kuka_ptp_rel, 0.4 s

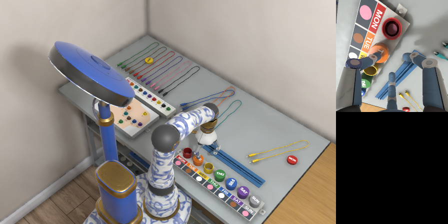R joints -34 -13 -31 130 -8 62 8, 327 -8 65, -2 0 -100, 100 0 -2, 57, tips 0 -37 148, 31 18 146, -32 18 146. Torso joints 344. Base. Camera -616 -625 1487, 52 46 -73, 68 -74 2

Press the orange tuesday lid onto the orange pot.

PTP_REL {A1 0.32, A2 0.92, A3 -1.12, A4 -1.99, A5 0.34, A6 1.04, A7 -1.81}
GRIP(65.3)
SET_thumb({thumb_x 0.0, thumb_y -6.2, thumb_z -1.6})
SET_index({index_x 6.2, index_y 2.2, index_z 0.1})
SET_middle({middle_x -4.8, middle_y 2.7, middle_z 0.0})
